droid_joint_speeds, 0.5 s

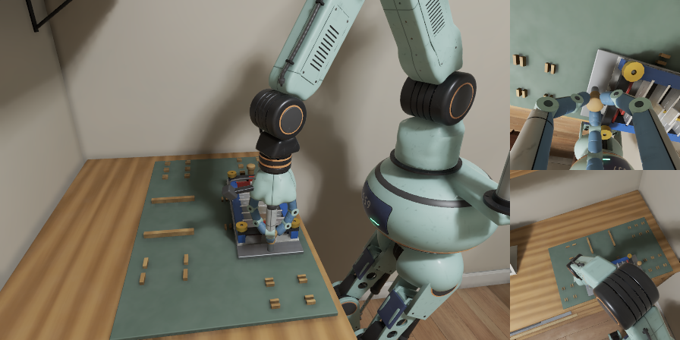R joints -21 27 116 -4 31 130, 401 160 926, 0 0 -100, -25 -97 0, 17, tips 0 -16 145, 14 8 145, -15 9 146. Torso joints 308. Base. Camera 524 690 1353, -14 -87 -47, -99 15 2

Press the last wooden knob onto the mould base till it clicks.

[0.00, -0.01, 0.00, 0.00, 0.01, 0.00, 0.85, 0.000, -0.048, 0.024, 0.056, 0.031, 0.036, -0.059, 0.035, 0.039, 0.000, 0.000, 0.000, 0.000]
